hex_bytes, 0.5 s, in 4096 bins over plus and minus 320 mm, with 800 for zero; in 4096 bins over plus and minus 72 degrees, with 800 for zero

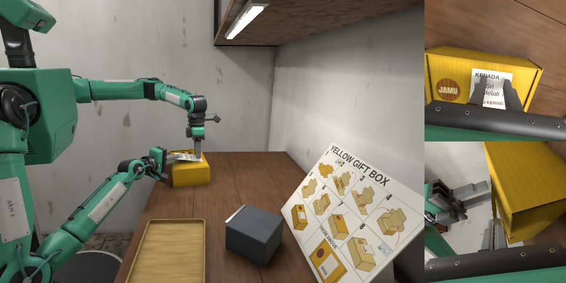R -148 360 888, 59 11 80, -13 99 -4, 0. L -60 357 923, 2 100 -6, 20 -6 -98, 30. Base. Camera 1277, 0 31 95, 100 0 0

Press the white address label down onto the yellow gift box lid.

800800800800800800FF08017FF836800800800B97800800800
